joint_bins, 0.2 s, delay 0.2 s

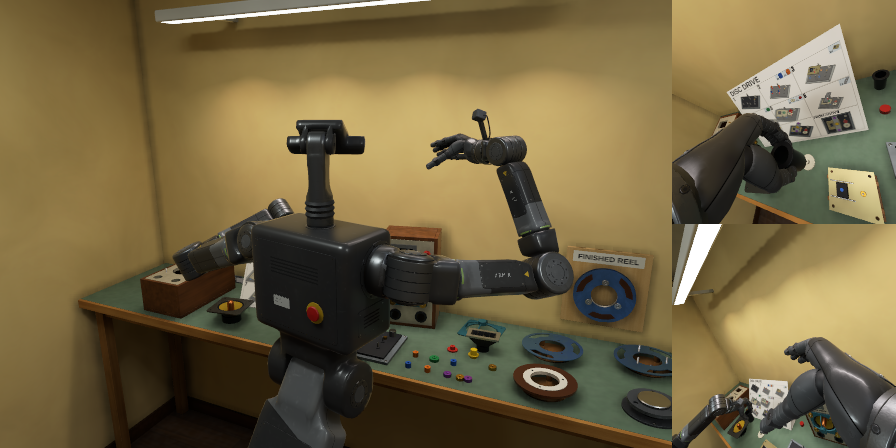R joints 78 34 -23 106 -82 67 -120, 395 -51 641, -24 89 -40, 87 37 32, 96, tips 15 -12 123, 21 106 124, 4 106 125, -13 107 122, -28 104 102. L joints -11 68 24 131 44 -101 66, 338 458 251, 0 -1 -100, -71 -70 1, 26, tips 15 -25 124, 24 -66 125, 6 -66 125, -10 -43 56, -22 -42 51. Torso joints 368. Base. Camera -841 -747 836, 74 62 -26, 64 -77 -2

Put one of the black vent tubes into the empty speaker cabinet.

129 128 128 127 128 128 128 255 128 128 128 128 128 128 128 128 128 128 128 128 128 128 128 118 117 155 112 124 128 107 31 128 128 128 128 128 128 128 128 128 128 128 128 128 128 128 127 128 128 128
